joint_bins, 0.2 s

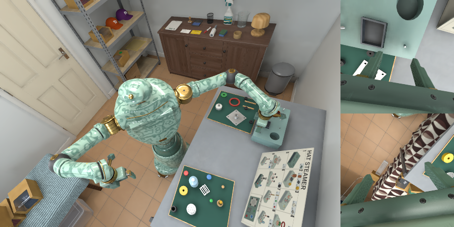R joints 127 54 -93 113 -111 128 -164, 408 -244 282, 0 0 -100, 0 100 0, 110. L joints 81 92 -71 91 126 -111 -105, 377 591 124, 1 1 -100, 64 -77 0, 60. Torso joints 318. Base. Camera 698 72 1072, -58 4 -81, 34 92 -19

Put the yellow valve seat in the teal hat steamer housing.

128 128 128 128 128 128 128 255 126 121 133 153 129 124 163 149 128 128 128 128
